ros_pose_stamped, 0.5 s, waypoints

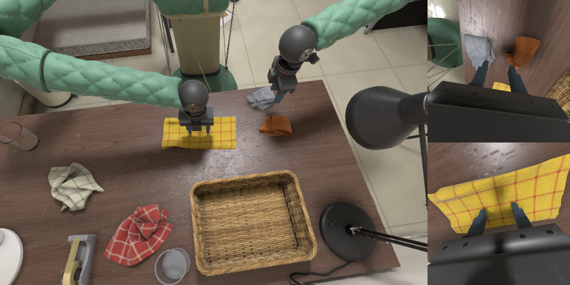R 637 -17 33, 0 0 -100, 7 100 0, 54. L 569 260 122, 0 0 -100, 100 0 0, 43. Base. Camera 997 16 740, -40 2 -92, 9 100 -1
right_pose: {position: {x: 0.6371, y: -0.0166, z: 0.0329}, orientation: {x: -0.033, y: -0.999, z: 0.001, w: 0.001}}
right_gripper: {position: 0.0542}
left_pose: {position: {x: 0.5686, y: 0.2599, z: 0.1219}, orientation: {x: 0.707, y: 0.707, z: -0.001, w: 0.001}}
left_gripper: {position: 0.0432}
base: {forward: 0.0000, left: 0.0000, turn_left: 0.000}

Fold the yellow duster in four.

right_pose: {position: {x: 0.6370, y: -0.0168, z: 0.0125}, orientation: {x: -0.033, y: -0.999, z: 0.000, w: 0.000}}
left_pose: {position: {x: 0.5684, y: 0.2598, z: 0.1220}, orientation: {x: 0.707, y: 0.707, z: -0.001, w: 0.001}}
